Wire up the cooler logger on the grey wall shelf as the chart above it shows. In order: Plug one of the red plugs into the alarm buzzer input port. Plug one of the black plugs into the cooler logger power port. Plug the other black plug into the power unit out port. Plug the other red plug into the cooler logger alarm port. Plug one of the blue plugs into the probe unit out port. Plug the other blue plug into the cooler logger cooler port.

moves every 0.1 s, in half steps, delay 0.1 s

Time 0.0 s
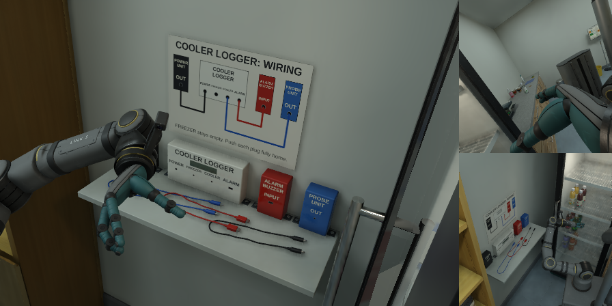C530 R483590357567526430428500431081t513490603i518589604m503590605e402619412

hold
B504500500
B514498500
B528497500
B542495500
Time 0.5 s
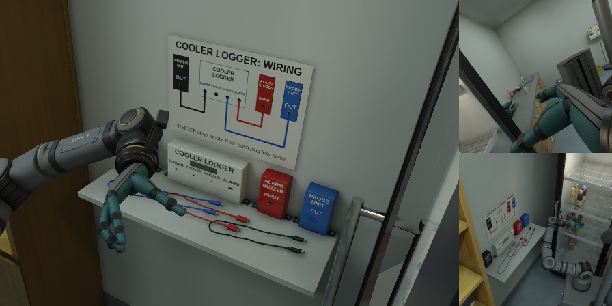C530 R484590359567526431428500430081t513490603i518589604m503590605e403619414

B553494500
R502500504 B561493500
B565493500
B566493500
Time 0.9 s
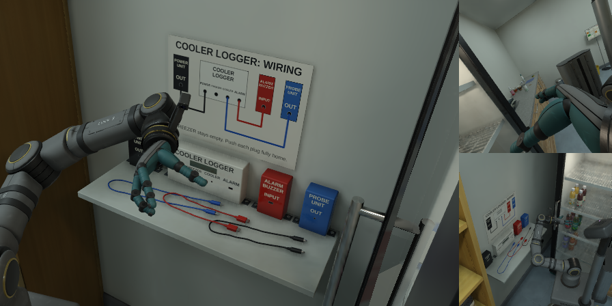C530 R491590380567526431428500430081t513490603i518589604m503590605e409619433

B563493500
B557493500
B547495500
B534496500
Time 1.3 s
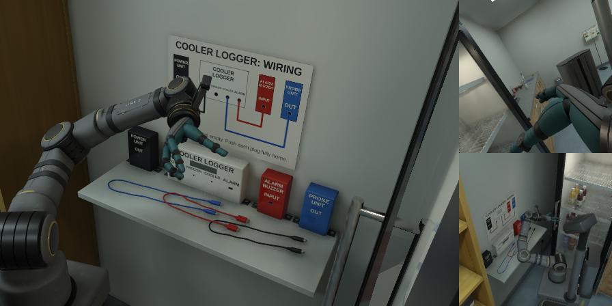C530 R499591404567526430428499430081t513490603i518589604m503590605e417619457

B519498500
hold
hold
hold
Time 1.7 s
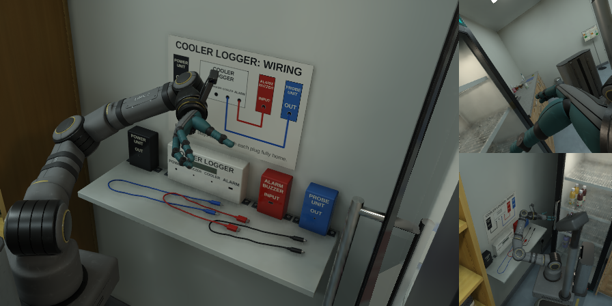C530 R502590410567526430428500431081t513490603i518589604m503590605e420619466

hold
hold
R500502500
R500512500e500512500
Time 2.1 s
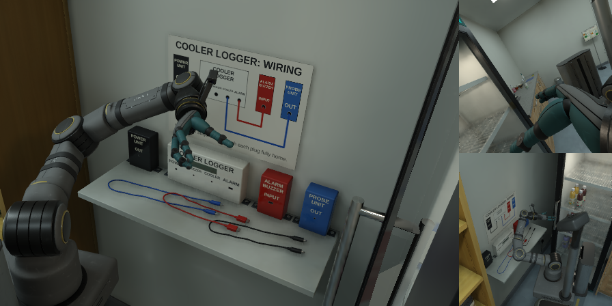C530 R501590410567526430428500430081t513490603i518589604m503590605e420619465

R500526500e500526500
R502544500e500544500
R502558500e500556500
R502570500e498566502
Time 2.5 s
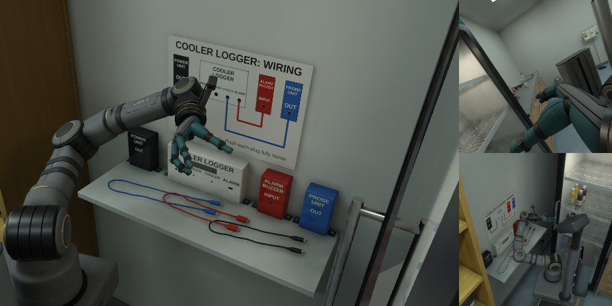C530 R501595410567526430428500430081t513490603i518589604m503590605e420622465

R500566500e498562502
R500558500e498556500
R500558500e498556500
R502558500e500558500
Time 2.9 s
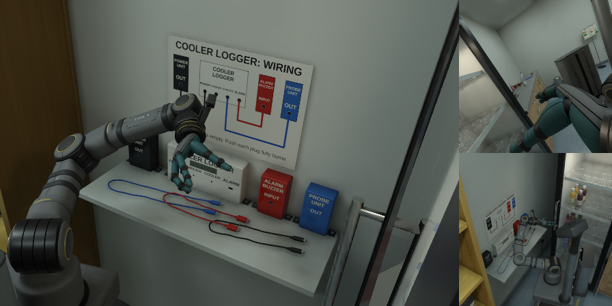C530 R501605410567526431428500430081t513490603i518589604m503590605e420632466

R502556500e500558500
R502556500e502556500
R500554500e500556500
R500556500e500556500
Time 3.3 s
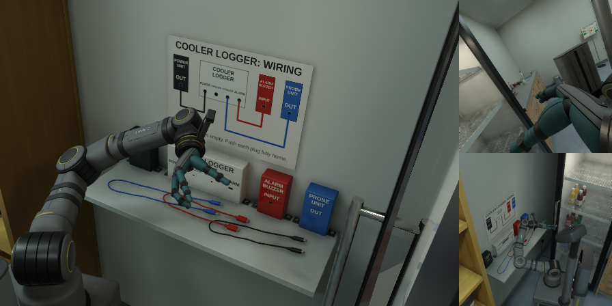C530 R501613410567526431428500430081t513490603i518589604m503590605e420640466

R500556500e500556500
R500554500e500556500
R502554500e500554500
R502546500e502550498
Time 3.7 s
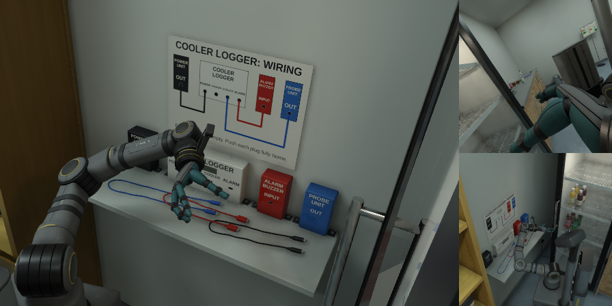C530 R501622410567526430428500430081t513490603i518589604m503590605e420649466

R502534500e504542498
R500520500
R500508500
hold
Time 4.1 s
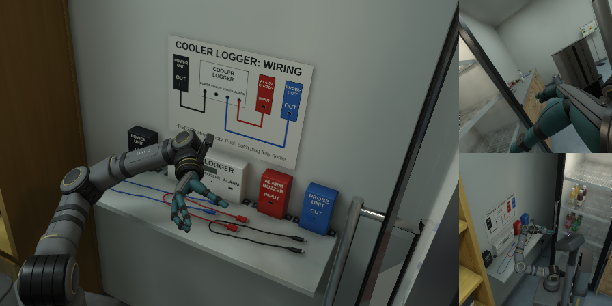C530 R501627410567526430428500431081t513490603i518589604m503590605e420655465

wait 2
Rm500497500
Ri498500500m500480498
Ri496500500m501457483
Ri496500500m502454463
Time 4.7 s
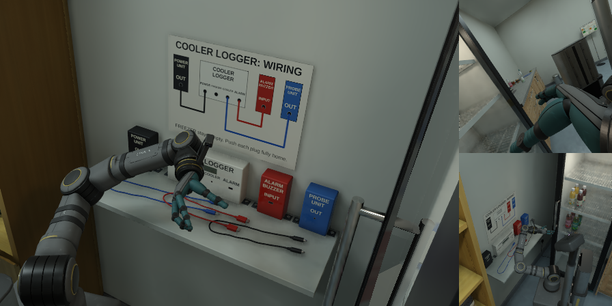C530 R501627410567526430428500430080t513490603i517589604m503576604e420656465

Ri497500500m501471463
Rm501489477
Rm500498493
Rm500499496
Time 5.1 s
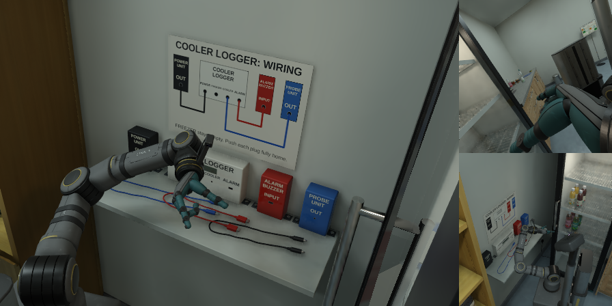C530 R501627410567526430428500430061t513490603i513589604m505537566e420656465

hold
R508504508502496504500
R523518529509482518500m500500499
R545540570518458539500
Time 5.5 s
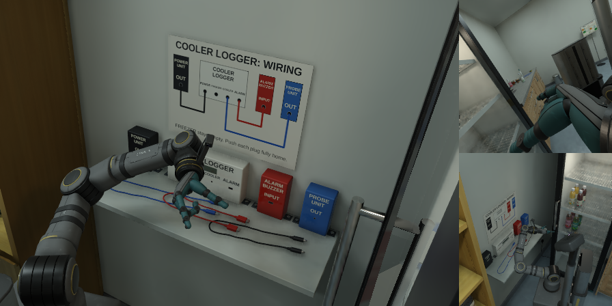C530 R502627410567527431429499430061t513489603i513589604m505537563e420656465

R560564623527432559500e449422472
R558578677533406576500e440400457
R538582718534390582500e436392445
R508570729531388577500e445398437
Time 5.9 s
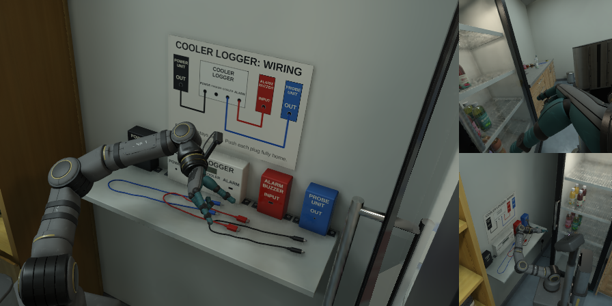C530 R510638429574555460457492410061t513489603i513589604m505537563e415647462

R483550707525400565500
R473530651518426545500
R480514589
R490506540507478512500
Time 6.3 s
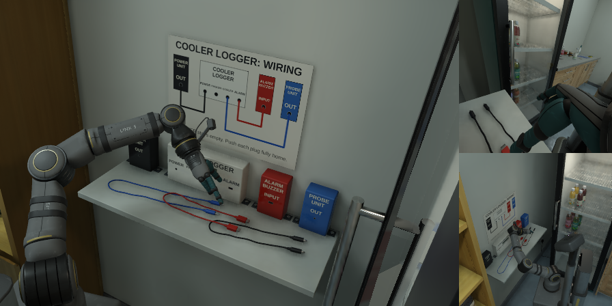C530 R508646460560580502507498400061t513489603i513589604m505537563e408634454

R497502514
R500500504502496502500
hold
hold
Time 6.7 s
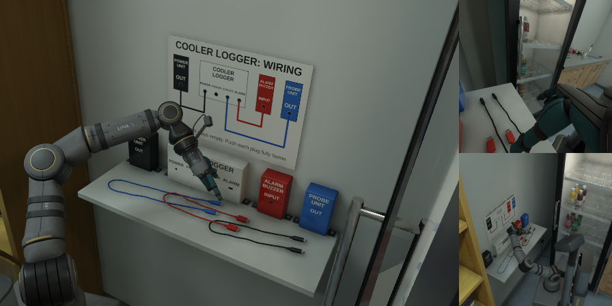C530 R507647463557582508514500401061t513489603i513589604m505537563e407632452

R504514502t500503501i500497501
R508530504t500508501i500492501
R512560507t500511497i500489496
R514582507t500511492i500487489
R516602509t500511488i500489487
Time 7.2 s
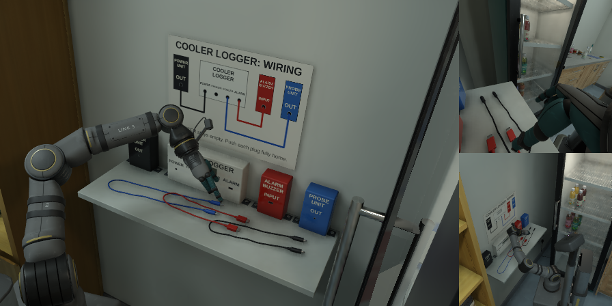C530 R508650464557582508514500401049t513497604i513580605m505537563e407633453

R517608513t500510489i500490491
R515602513t501512493i501490496
R514588511t501509497i501494499
R508568506t500506498i501494498m500500499
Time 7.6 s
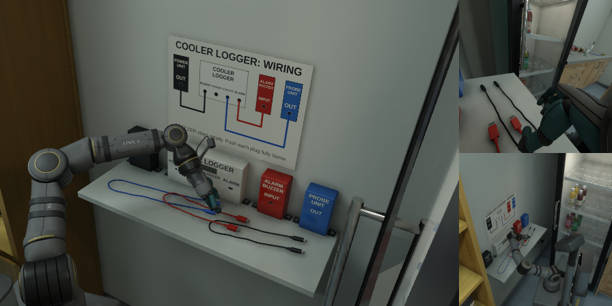C530 R510666465557582508513500401027t513511592i513565592m505537563e406638456

R504548504t500500499i500498500
R502528502t500501500
Rt500501500i500500501
Ri500498500
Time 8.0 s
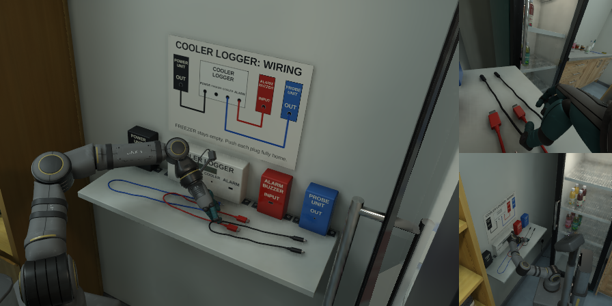C530 R511675466557582508513500401020t514516590i514561591m505537562e406641458

Rt501509498i502489497m500500499
Rt500501500i499500500m500500501
Ri499503501m500500501
hold
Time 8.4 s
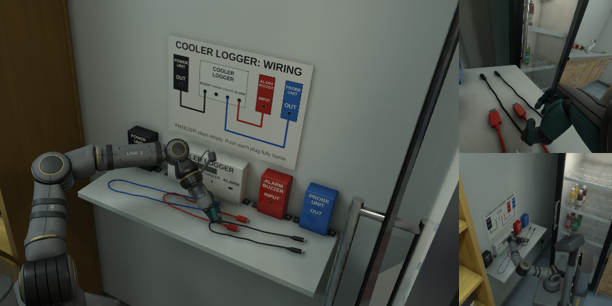C530 R511675466557582508514500401012t514521590i515555590m505537562e406641458

hold
R508500498500502498500t500502500i500498500
R518502495500506494500t500501500i500497499
R532508491500510490500t501504499i501495498m500500498
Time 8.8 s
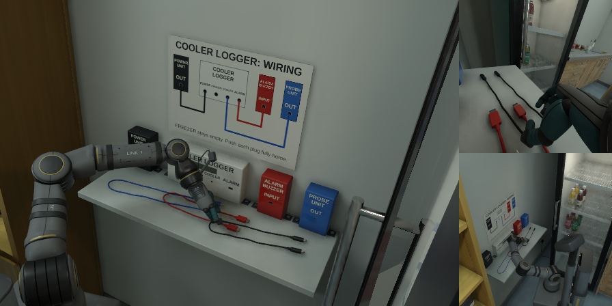C530 R511675466557582508513500401016t514519590i514559592m505537563e406641458

R541514490501514488500t501500500i500499500m501500500
R541524490501512488500t500503499i500497499m500500499
R534530492500510490500t500500501i500501501m500500501
R522534495500506492500
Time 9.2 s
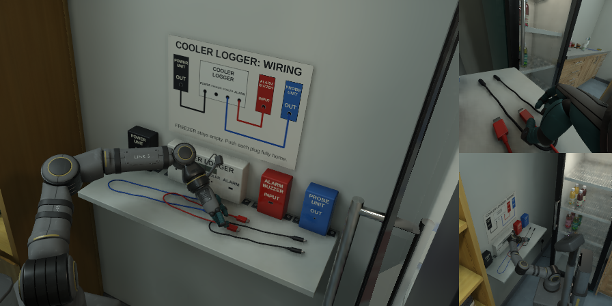C530 R517678465562578504507500400012t514522590i514556591m505537562e410644460

R512534497500504496500
R506528498
R502520498
R502512500
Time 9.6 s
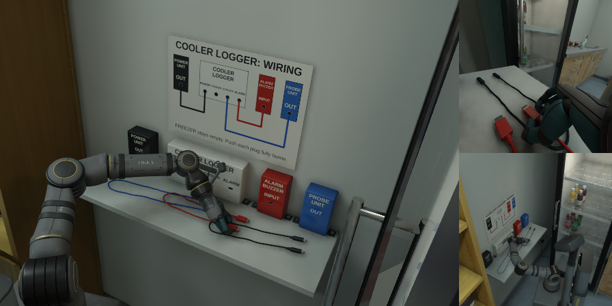C530 R519682464564577503505500400013t514521591i514557592m505537562e412648462

hold
hold
Rt500503500i500497500
Rt500505500i500495500
hold
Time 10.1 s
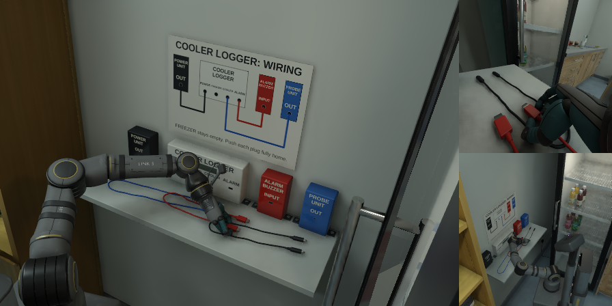C530 R519683464564577503505500400013t515522591i514557592m505537562e412648462

Ri501495500
Rt499500499i500498499
Rt500503498i501495498m500500498
Rt500507497i501492496m500500497
